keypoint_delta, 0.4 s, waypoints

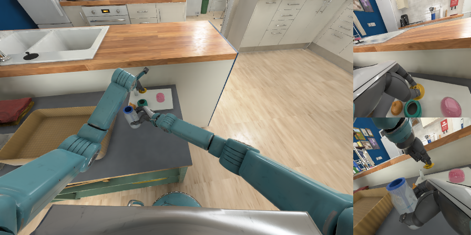R -223 501 357, -89 45 -11, -11 1 99, 50, tips 16 13 124, 22 78 125, 5 79 125. L -197 436 516, 32 88 35, 73 1 -69, 2, tips 15 -34 124, 16 -58 126, 6 -44 68. Base. Camera 561, 0 81 58, 100 0 0

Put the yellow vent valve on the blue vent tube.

R500501500498500515502500485t504547483i498468491m500482495 L480449410497500501504500495t500490497i501509497m500500496
